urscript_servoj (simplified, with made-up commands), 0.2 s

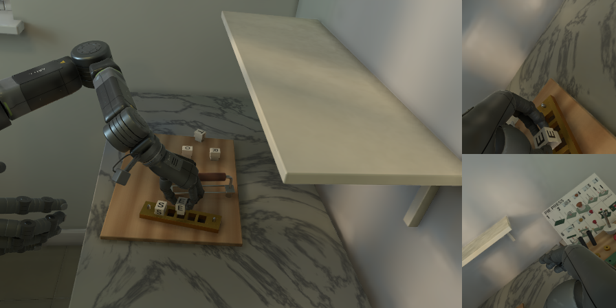R joints 121 61 -45 143 -101 90 -36, 371 -137 349, 52 78 -35, 83 -56 -2, 96, tips 15 -12 123, 21 106 124, 4 106 125, -13 107 122, -28 104 102. L joints 118 43 -100 113 61 -76 61, 556 165 70, 10 19 -98, -98 16 -7, 17, tips 15 -31 124, 24 -63 125, 6 -63 125, -10 -43 56, -22 -42 51. Torso joints 175. Base. Camera 578 -512 691, 9 82 -57, 99 -2 13
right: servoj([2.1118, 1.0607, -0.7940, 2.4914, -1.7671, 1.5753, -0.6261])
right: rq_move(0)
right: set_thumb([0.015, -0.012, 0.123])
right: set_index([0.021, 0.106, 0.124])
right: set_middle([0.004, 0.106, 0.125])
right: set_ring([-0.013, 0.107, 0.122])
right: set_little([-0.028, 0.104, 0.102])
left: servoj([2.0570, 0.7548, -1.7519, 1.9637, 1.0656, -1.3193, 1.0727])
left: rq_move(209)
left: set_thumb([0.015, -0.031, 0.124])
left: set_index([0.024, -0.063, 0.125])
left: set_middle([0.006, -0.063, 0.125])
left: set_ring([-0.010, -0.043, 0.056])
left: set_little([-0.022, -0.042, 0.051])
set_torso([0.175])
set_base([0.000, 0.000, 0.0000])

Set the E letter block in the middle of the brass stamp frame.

left: servoj([2.0551, 0.7556, -1.7526, 1.9675, 1.0603, -1.3173, 1.0750])
left: rq_move(249)
left: set_thumb([0.017, -0.049, 0.118])
left: set_index([0.023, -0.053, 0.122])
left: set_middle([0.006, -0.054, 0.122])
left: set_ring([-0.010, -0.044, 0.055])
left: set_little([-0.021, -0.041, 0.051])
set_base([0.000, 0.000, -0.0004])
